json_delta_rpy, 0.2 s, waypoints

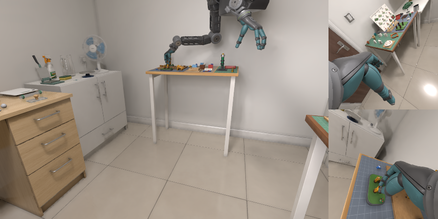R 351 -507 891, 2 -1 -100, 41 -91 1, 0, tips 15 38 125, 21 54 125, 6 44 74, -10 40 66. L 273 409 1039, 7 -4 -100, 27 -96 6, 96, tips 15 12 123, 21 -106 124, 4 -106 125, -13 -107 122. Base. Camera 970 1143 1063, -30 -89 -34, -94 34 -3

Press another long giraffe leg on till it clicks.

{"right": {"position": {"x": -6.5, "y": 2.2, "z": -10.9}, "rotation": {"roll": 0.3, "pitch": 0.8, "yaw": -0.2}, "thumb": {"thumb_x": 0.2, "thumb_y": 0.9, "thumb_z": -1.0}, "index": {"index_x": 1.2, "index_y": 2.0, "index_z": 0.9}, "middle": {"middle_x": 0.0, "middle_y": 0.0, "middle_z": -0.2}, "ring": {"ring_x": 0.0, "ring_y": 0.0, "ring_z": -0.4}}, "left": {"position": {"x": -1.4, "y": 0.8, "z": 0.0}, "rotation": {"roll": 0.0, "pitch": 0.1, "yaw": 0.0}}, "base": {"forward": 0.0, "left": 0.1, "turn_left": 0.0}}
